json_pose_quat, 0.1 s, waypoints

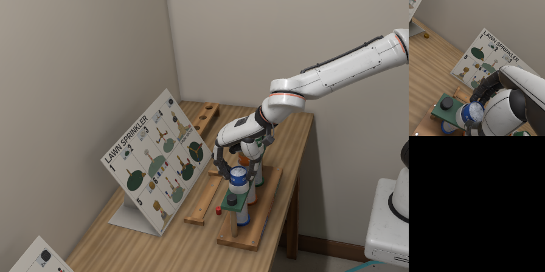R 538 224 209, 0 -3 -100, 100 0 0, 40, tips 21 35 177, 34 95 178, 8 97 178, -14 61 79, -31 60 72. Base. Camera 147 1163 1046, 38 -73 -57, -91 -40 -9
{"arm": {"position": [0.538, 0.224, 0.209], "rotation": [0.010, 0.706, 0.708, -0.007], "gripper": 0.040, "thumb": [0.021, 0.035, 0.177], "index": [0.034, 0.095, 0.178], "middle": [0.008, 0.097, 0.178], "ring": [-0.014, 0.061, 0.079], "little": [-0.031, 0.060, 0.072]}, "base": [0.000, 0.000, 0.000]}

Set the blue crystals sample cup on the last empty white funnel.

{"arm": {"position": [0.538, 0.224, 0.210], "gripper": 0.045, "thumb": [0.021, 0.032, 0.177], "index": [0.034, 0.098, 0.178], "middle": [0.008, 0.100, 0.179], "little": [-0.030, 0.059, 0.072]}}
